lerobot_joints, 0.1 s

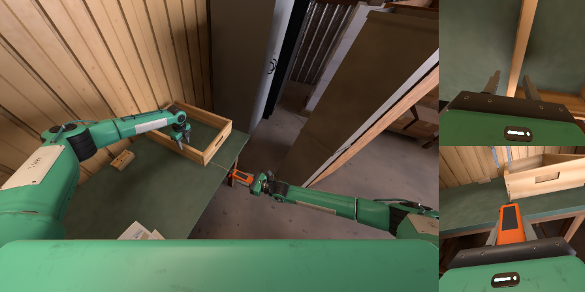R joints 34 50 -84 97 -139 -14 4, 507 -116 865, 49 82 -28, 86 -51 0, 42. L joints 74 30 -94 72 80 -75 103, 683 201 936, -1 1 -100, 86 -51 -1, 51. Torso joints 792. Base. Head 0 50. Camera 134 -1 1579, 64 0 -77, 0 -100 0
{"right_j1.pos": 33.6, "right_j2.pos": 49.8, "right_j3.pos": -84.2, "right_j4.pos": 96.9, "right_j5.pos": -139.3, "right_j6.pos": -14.3, "right_j7.pos": 4.3, "right_grip.pos": 38, "left_j1.pos": 73.8, "left_j2.pos": 29.9, "left_j3.pos": -94.2, "left_j4.pos": 72.1, "left_j5.pos": 80.0, "left_j6.pos": -74.7, "left_j7.pos": 103.4, "left_grip.pos": 46, "t1.pos": 792.5, "forward.pos": 0.0, "left.pos": 0.0, "turn_left.pos": 0.0, "pan.pos": -0.1, "tilt.pos": 50.0}

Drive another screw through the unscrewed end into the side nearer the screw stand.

{"right_j1.pos": 33.6, "right_j2.pos": 49.2, "right_j3.pos": -84.0, "right_j4.pos": 96.4, "right_j5.pos": -139.3, "right_j6.pos": -14.2, "right_j7.pos": 4.2, "right_grip.pos": 29, "left_j1.pos": 73.8, "left_j2.pos": 30.0, "left_j3.pos": -94.2, "left_j4.pos": 72.2, "left_j5.pos": 80.0, "left_j6.pos": -74.7, "left_j7.pos": 103.4, "left_grip.pos": 46, "t1.pos": 792.7, "forward.pos": 0.0, "left.pos": 0.0, "turn_left.pos": 0.0, "pan.pos": -0.1, "tilt.pos": 50.0}
